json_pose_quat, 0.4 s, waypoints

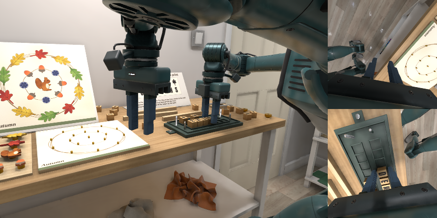R 353 -81 35, 1 1 -100, -86 51 0, 32. L 404 243 92, 1 1 -100, 99 -15 1, 32. Base. Camera 166 587 234, 46 -85 -25, -88 -48 2
{"right": {"position": [0.353, -0.081, 0.035], "rotation": [0.008, -0.497, 0.867, 0.003], "gripper": 0.032}, "left": {"position": [0.404, 0.243, 0.092], "rotation": [0.000, -0.758, -0.653, -0.006], "gripper": 0.032}, "base": [0.000, 0.000, 0.000]}

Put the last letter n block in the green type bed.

{"right": {"position": [0.354, -0.082, 0.039], "rotation": [0.007, -0.497, 0.868, 0.001], "gripper": 0.036}}
